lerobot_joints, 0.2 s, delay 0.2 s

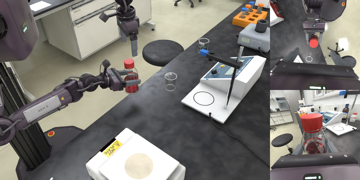R joints -2 32 -40 111 15 -20 -158, 538 -63 106, 89 38 -26, 39 -92 1, 69. L joints 133 -12 -137 75 -41 53 -157, 529 -59 264, 0 0 -100, -32 95 0, 110. Torso joints 746. Camera 537 -893 766, 0 75 -66, 100 -6 -6
{"right_j1.pos": -2.0, "right_j2.pos": 31.8, "right_j3.pos": -40.0, "right_j4.pos": 111.3, "right_j5.pos": 14.8, "right_j6.pos": -20.3, "right_j7.pos": -157.7, "right_grip.pos": 62, "left_j1.pos": 132.7, "left_j2.pos": -12.4, "left_j3.pos": -136.9, "left_j4.pos": 75.5, "left_j5.pos": -41.0, "left_j6.pos": 52.8, "left_j7.pos": -157.2, "left_grip.pos": 100, "t1.pos": 746.4}

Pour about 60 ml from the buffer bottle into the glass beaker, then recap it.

{"right_j1.pos": 0.0, "right_j2.pos": 31.0, "right_j3.pos": -40.3, "right_j4.pos": 110.1, "right_j5.pos": 12.3, "right_j6.pos": -20.4, "right_j7.pos": -156.3, "right_grip.pos": 53, "left_j1.pos": 132.7, "left_j2.pos": -12.4, "left_j3.pos": -136.8, "left_j4.pos": 75.6, "left_j5.pos": -41.0, "left_j6.pos": 52.7, "left_j7.pos": -157.2, "left_grip.pos": 100, "t1.pos": 746.6}
